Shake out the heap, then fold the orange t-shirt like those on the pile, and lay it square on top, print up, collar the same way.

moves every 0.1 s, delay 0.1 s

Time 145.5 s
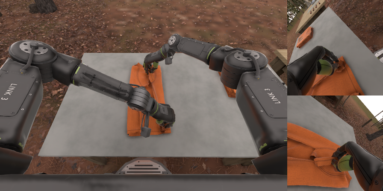C555 R509628381496600501403496525000t516545622i522558626m504556624r487550622l472553609e568561313 L522633301500600500400500497000t516451621i523440626m503448624r488450622l472448610e430554314 E500555

R499506499 L500503498
R499505498 L500503499
R499503498
hold
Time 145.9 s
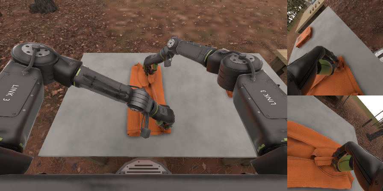C555 R508631381496600501403496525000t516545622i522558626m504556624r487550622l472553609e567563313 L522634301500600500400500497000t516451621i523440626m503448624r488450622l472448610e430555314 E500555

hold
hold
hold
R501499499
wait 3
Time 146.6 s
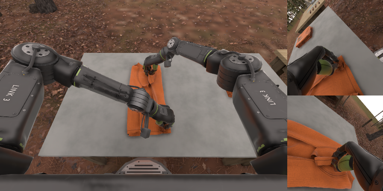C555 R509631381496600501403496525000t516545622i522558626m504556624r487550622l472553609e567563313 L522634301500600500400500497000t516451621i523440626m503448624r488450622l472448610e430555314 E500555

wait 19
R501499498 L499499498
R501499498500500501500 L497499498
R502498498500500502500 L495499498
R502498497501500503500 L495498498
R502499497501500503500 L495498498
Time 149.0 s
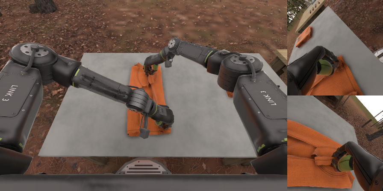C555 R509631381494600501403494525000t516545622i522558626m504556624r487550622l472553609e569564313 L521634301500600500400500497000t516451621i523440626m503448624r488450622l472448610e428555313 E500555

R502499497501500503500 L495499499
R501498497501500503500t505535478 L495499499t505469479
R500498497501500503500t503526486i498479491m501492497r500502500l500502500 L495498499t503477487i497522491m502506497r500498500l500499500
R500499497501500503500t500505497i499492496m501500499r500508500l500506500 L496498499t500497498i498510496m501499500r500494500l500494500
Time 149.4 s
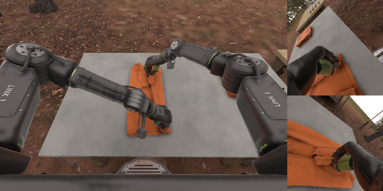C555 R510631380490599503404489525000t516545622i522558626m504556625r487550622l472553609e572565312 L519634301500600500400500497000t516451621i523440626m503448624r488450622l472448610e426555313 E500555

R500498497501500504500t498489502i498502499m500505500r501508500l500509500 L496499499500500501500t499512503i499502499m501495502r500492500l501494500
R500497497501501504500t498487502m500505500r500509500 L496499498t498517503i499500499m500492501r500491500l500492500
R500497496501501504500t499482503i497507500m500508501r500508500l501508500 L497498499500500502500t497517503i499499499m501492501l500494500
R499497495501501504500t500489501r500507500l500507500 L497498499500500502500t499511501i500496500m500493500r500495500l500493500
